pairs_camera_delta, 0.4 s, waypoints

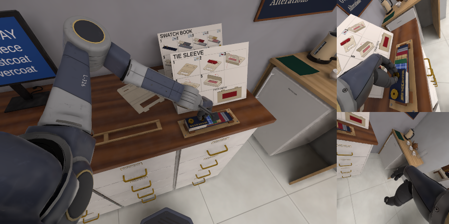R 500 259 258, 0 64 76, 51 -66 55, 63, tips 15 8 124, 24 85 125, 6 86 125, -10 40 66, -21 39 60. L 157 21 674, 3 61 79, -72 57 -40, 11, tips 13 -35 125, 24 -59 125, 7 -61 126, -10 -40 66, -22 -39 60. Base. Head 21 50. Camera 603, 0 -64 -77

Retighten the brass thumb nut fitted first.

R: position x=-1 y=+0 z=-1 rotation rx=+0.0 ry=+0.1 rz=+0.0 grip=-1 thumb thumb_x=+0 thumb_y=+0 thumb_z=+0 index index_x=+0 index_y=+0 index_z=+0 middle middle_x=+0 middle_y=+0 middle_z=+0 ring ring_x=+0 ring_y=+0 ring_z=+0 little little_x=+0 little_y=+0 little_z=+0 | L: position x=-1 y=-3 z=-3 rotation rx=-0.1 ry=+0.1 rz=+0.0 grip=+7 thumb thumb_x=+1 thumb_y=+3 thumb_z=-1 index index_x=-1 index_y=-3 index_z=+0 middle middle_x=+0 middle_y=-2 middle_z=-1 ring ring_x=+0 ring_y=+0 ring_z=+0 little little_x=+0 little_y=+0 little_z=+0 | head pan=+0.1 tilt=-0.1
